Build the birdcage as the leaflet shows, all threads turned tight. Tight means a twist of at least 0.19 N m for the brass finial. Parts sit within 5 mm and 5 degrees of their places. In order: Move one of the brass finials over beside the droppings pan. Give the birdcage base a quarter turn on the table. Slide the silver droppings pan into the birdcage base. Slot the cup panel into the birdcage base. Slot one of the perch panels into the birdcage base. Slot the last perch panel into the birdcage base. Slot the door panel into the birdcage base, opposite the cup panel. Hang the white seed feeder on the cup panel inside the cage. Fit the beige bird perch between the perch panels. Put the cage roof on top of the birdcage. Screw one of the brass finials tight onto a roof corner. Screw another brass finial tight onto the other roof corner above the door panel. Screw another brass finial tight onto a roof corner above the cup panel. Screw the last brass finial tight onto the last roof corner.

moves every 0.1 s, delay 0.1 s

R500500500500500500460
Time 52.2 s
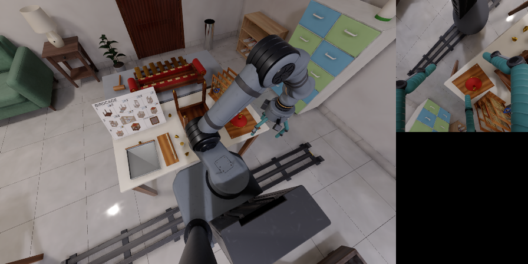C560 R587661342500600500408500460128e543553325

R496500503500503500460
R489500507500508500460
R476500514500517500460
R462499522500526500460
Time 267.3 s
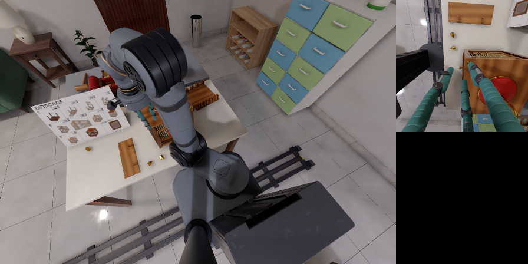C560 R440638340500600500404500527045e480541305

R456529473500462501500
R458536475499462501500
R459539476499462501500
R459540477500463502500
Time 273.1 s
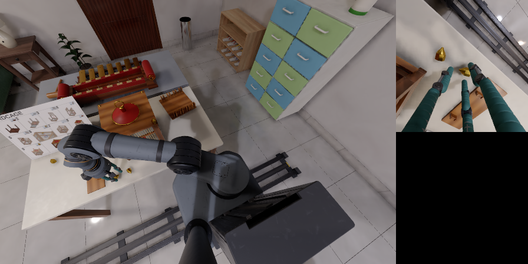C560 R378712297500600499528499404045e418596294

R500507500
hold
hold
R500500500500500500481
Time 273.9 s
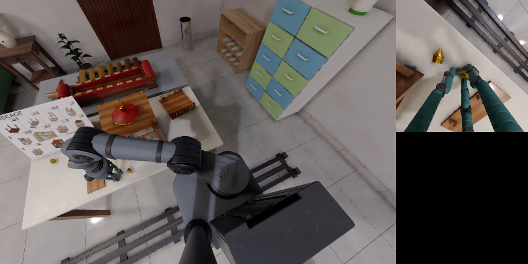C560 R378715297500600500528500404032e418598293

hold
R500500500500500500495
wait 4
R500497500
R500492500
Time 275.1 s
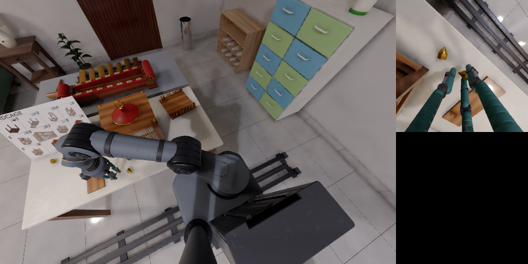C560 R379706297502600501530500405031e419593293

R505442508512490490500
R506437510514489489500
R507436511516488490500
R506435511517488490500
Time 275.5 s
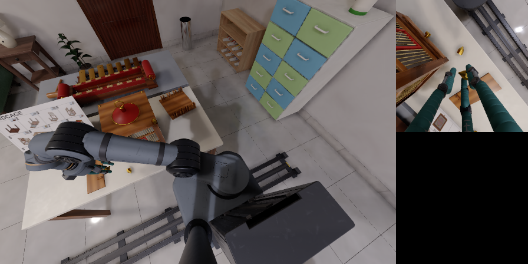C560 R381681301513597519545511411031e422582287

R506435510517488490500
R506436511517489491500
R507437512518489492500
R508441514518489492500
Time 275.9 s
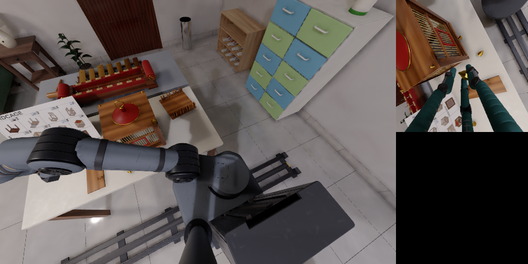C560 R384654306519588544561524425031e426574278

R511451519518489493500
R515464527517489494500
R521480535516490495500
R524491540514491497500
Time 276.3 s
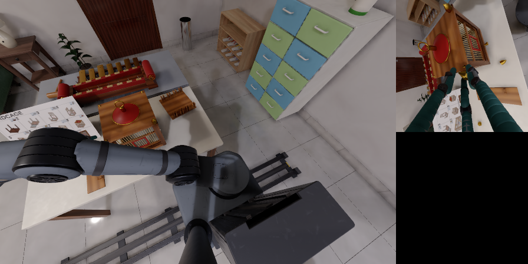C560 R389635316517572567575535444031e431566273

R523499538513492498500
R521504534511493498500
R518507528509494498500
R515509523508495498500
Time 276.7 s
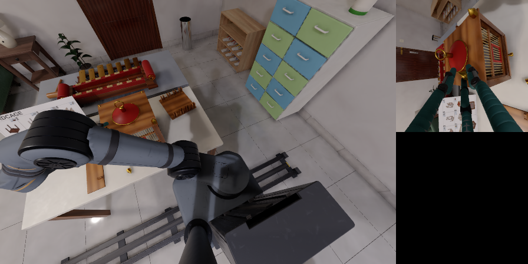C560 R399635331510558581582541461031e439559277

R511510517506496499500
R507511512504497499500
R504511506502499500500
R502510502501500500500
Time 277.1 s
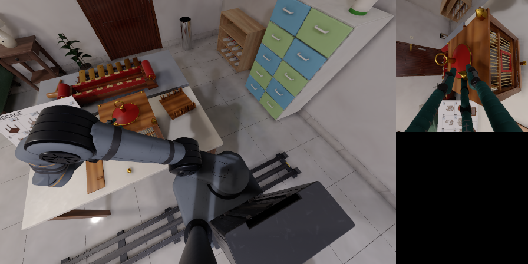C560 R403639338506551586585543469031e439559280

R501507501
R500505501
hold
hold
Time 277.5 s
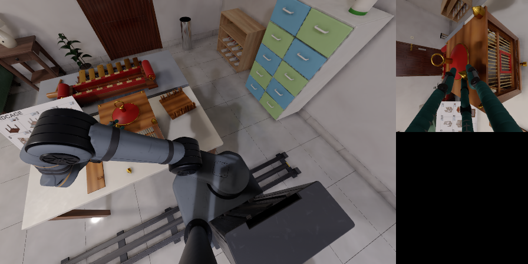C560 R403642338506550586585543469031e437561280

hold
hold
R502502497
R503505496
R502507496
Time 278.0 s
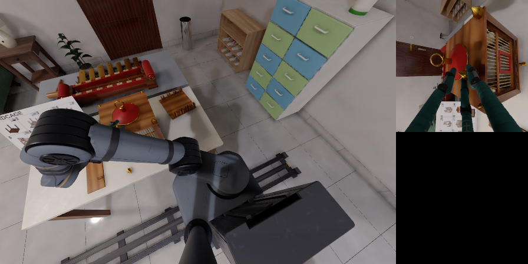C560 R404643338506551586585543469031e437561280

R500507498
R500506499
R500504498
R500503496
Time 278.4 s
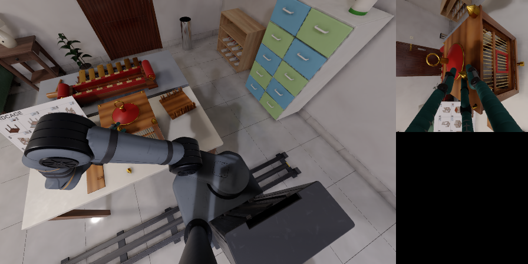C560 R404646337506550586585543469031e436563279

R500503496
R500503497
R500503498
hold
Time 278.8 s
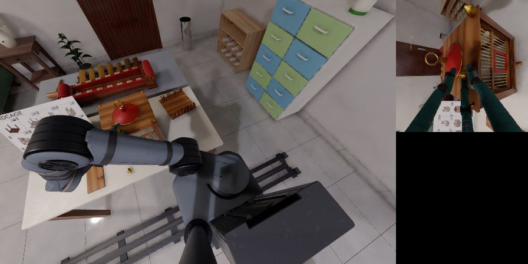C560 R404647336506550586585543469031e435563278

R500501500499500500513
R500498500497500500500
R500495500493500500500
R500497501487500501500
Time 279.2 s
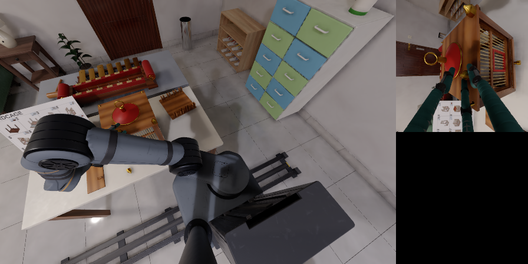C560 R404646335506553585585542468041e436563278

R501500502482500501500
R501502501477500501500
R500503500474500501500
R499503500471500502500
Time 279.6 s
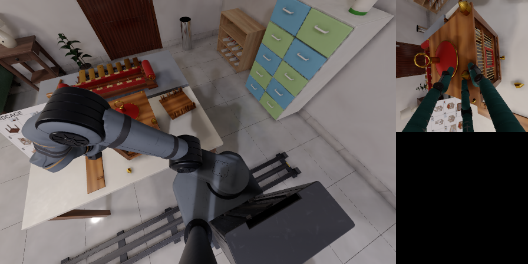C560 R404646335505575566584533457044e444555287

R500503500470500502500
R500503500471500502500
R499503499472500502500
R499503499475500502500
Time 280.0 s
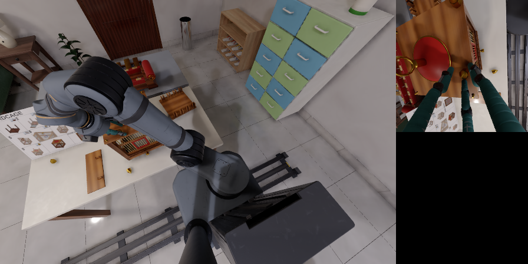C560 R404648335502595530583515447044e453551301

R500503499479500501500
R500502499484500501500
R500502499489500501474
R500501499
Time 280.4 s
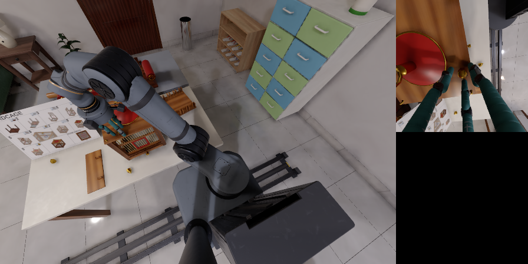C560 R404648335500600502583501444044e455553313

hold
hold
hold
hold
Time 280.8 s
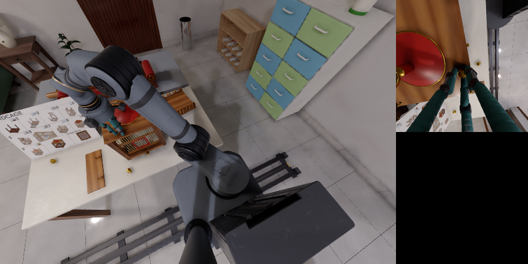C560 R404649335500600500583500444024e455553315

hold
R500500500500500500492
hold
hold
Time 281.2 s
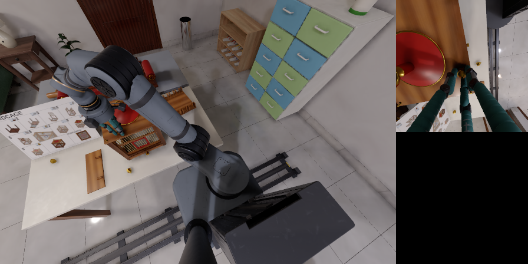C560 R404649335500600500583500444023e455553315

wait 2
R500498500
R500494500
R499489499500497500500
R497485497500492500500
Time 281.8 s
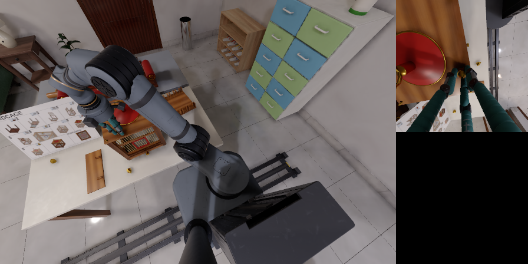C560 R404647335500600500583500445023e455553315

R490484491500478500500
R483485484500464500500
R479490480500456500500
R479496480500454500500
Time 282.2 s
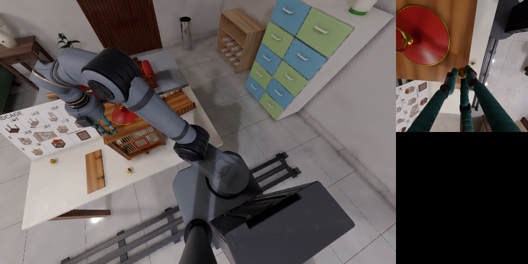C560 R399640330500600500598500481023e454553313

R480503481499456500500
R482508484499460501500
R487508488500471501500
R492505492500482501500
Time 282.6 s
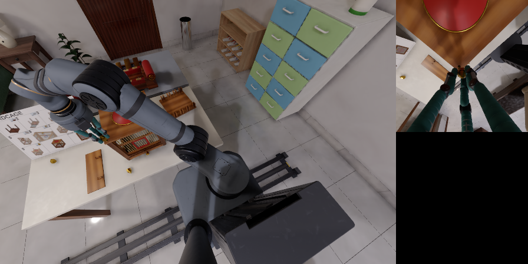C560 R391642322501600499591500542023e447558310

R496502496500491501500
hold
hold
hold
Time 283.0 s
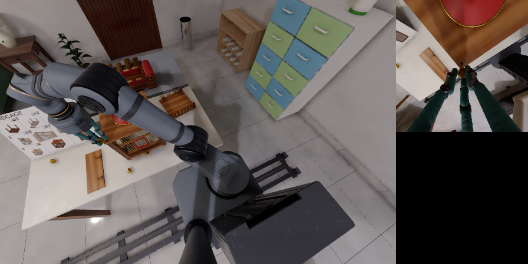C560 R389643321500600500585500552023e446559309

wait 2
R500500502
R500501503
R501502504
R501502505
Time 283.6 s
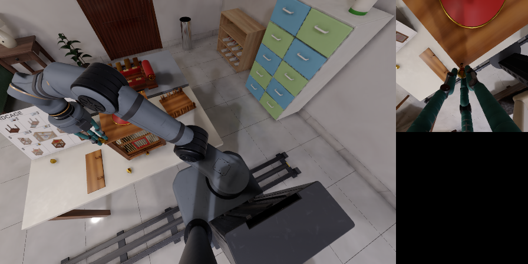C560 R389643322500600500585500552023e446559310

R501502505
R501502505
R501502505
R500503504
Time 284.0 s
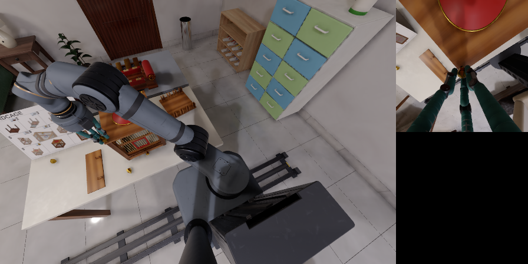C560 R390644324500600500585500552023e446559311

R500503503
R500504501
R500505500
R500500500
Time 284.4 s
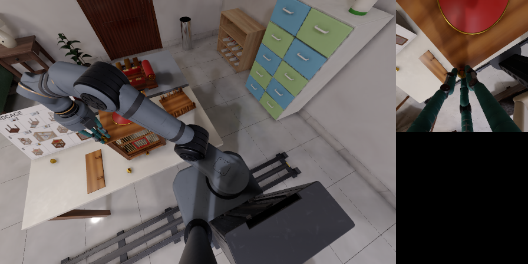C560 R390646325500600500585500552023e446560312

hold
hold
hold
hold
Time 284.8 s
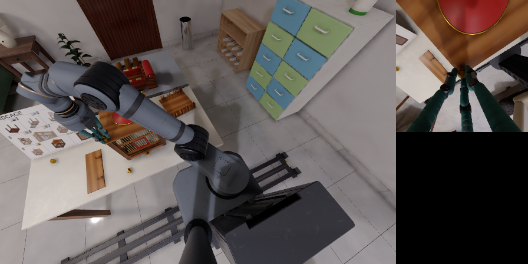C560 R390645325500600500585500552023e445560312

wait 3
R499501500
hold
R499502499
R499502498
hold
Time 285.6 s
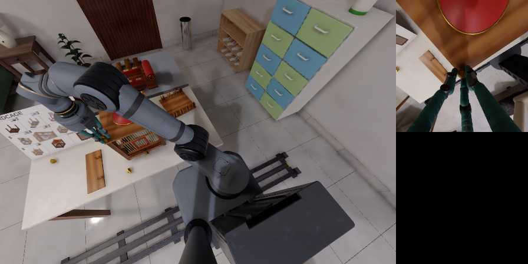C560 R389646325500600500585500552023e445560312

R500502498
R501502498
R502502499
R501502500
R501502501
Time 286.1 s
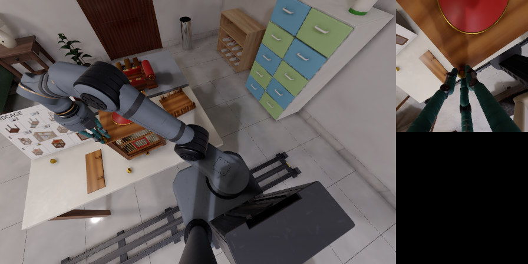C560 R390646325499600500585501552023e446559311

R500502502
R499502502
R498502502
hold
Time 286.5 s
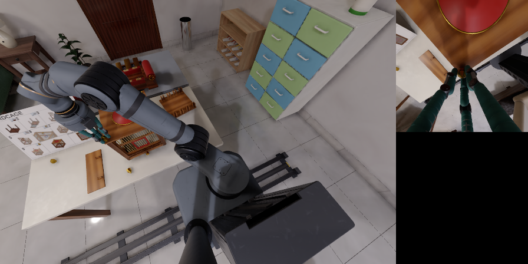C560 R390646325500600499585501552023e445560312

R498502501
hold
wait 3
R498502500
R498502499
